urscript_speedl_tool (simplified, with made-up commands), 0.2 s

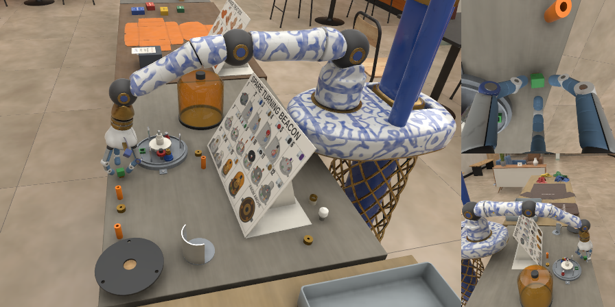R -314 690 832, -18 98 -5, -98 -17 10, 40, tips 0 -28 146, 25 14 147, -24 14 147. Base. Camera 722, 2 60 80, 100 -4 0

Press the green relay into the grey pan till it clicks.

speedl(in_tool([-0.002, -0.004, 0.018, 0.00, 0.00, 0.00]), a=5)
rq_move(183)
set_thumb([0.000, 0.000, 0.000])
set_index([0.000, 0.000, 0.000])
set_middle([0.000, 0.000, 0.000])
set_base([0.000, 0.000, 0.00])
